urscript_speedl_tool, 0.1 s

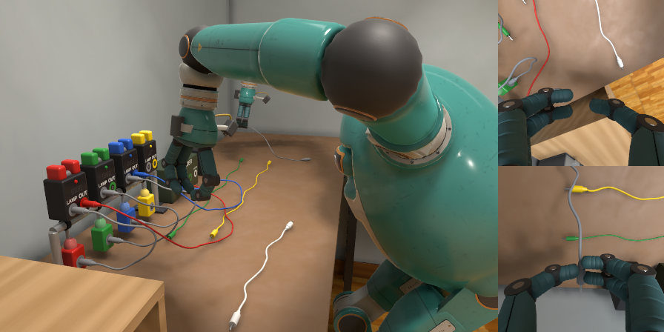R -23 277 1418, -14 99 2, -14 0 -99, 3, tips 0 -11 130, 12 8 129, -12 10 131. L -99 233 603, -13 99 -8, 64 2 -77, 19, tips 0 19 130, 12 -18 131, -12 -18 131. Base. Camera 414, 0 29 96, 100 0 0

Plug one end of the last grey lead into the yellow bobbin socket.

speedl(in_tool([0.093, 0.215, -0.033, -0.01, 0.12, -0.11]), a=5) # right
rq_move(255) # right
set_thumb([0.000, 0.000, 0.000]) # right
set_index([0.000, 0.000, 0.000]) # right
set_middle([0.000, 0.000, 0.000]) # right
speedl(in_tool([0.000, 0.000, 0.000, 0.00, 0.00, 0.00]), a=5) # left
rq_move(216) # left
set_thumb([0.000, 0.000, 0.000]) # left
set_index([0.000, 0.000, 0.000]) # left
set_middle([0.000, 0.000, 0.000]) # left
set_base([0.000, 0.000, 0.00])
